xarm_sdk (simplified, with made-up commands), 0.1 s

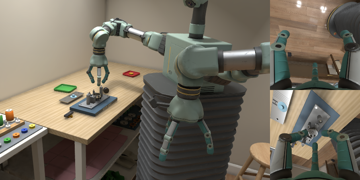R 403 -265 130, 0 0 -100, -81 59 0, 43, tips 0 -31 146, 25 14 146, -25 14 145. L 280 429 175, 0 0 -100, 0 -100 0, 142, tips 0 82 147, 71 -41 147, -71 -41 147. Base. Camera 599 954 555, -29 -89 -35, -96 29 6
right.set_servo_cartesian([403.1, -264.6, 129.8, -179.8, 0.0, -126.1])
right.set_gripper_position(255)
right.move_thumb(0.0, -30.6, 146.0)
right.move_index(25.0, 14.5, 145.6)
right.move_middle(-24.5, 14.2, 145.4)
left.set_servo_cartesian([280.4, 428.8, 175.0, 179.9, 0.1, 0.0])
left.set_gripper_position(850)
left.move_thumb(0.0, 82.0, 146.6)
left.move_index(71.1, -41.1, 146.5)
left.move_middle(-71.1, -41.0, 146.5)
base.move(0.0, 0.0, 0.0)

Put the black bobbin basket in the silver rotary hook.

right.set_servo_cartesian([372.1, -322.6, 134.1, -180.0, -0.2, -135.4])
right.set_gripper_position(280)
right.move_thumb(0.0, -32.3, 146.8)
right.move_index(27.9, 16.3, 146.6)
right.move_middle(-27.4, 16.2, 146.4)
left.set_servo_cartesian([280.2, 428.4, 175.3, 179.9, 0.2, 0.0])
base.move(0.1, -0.1, 0.0)
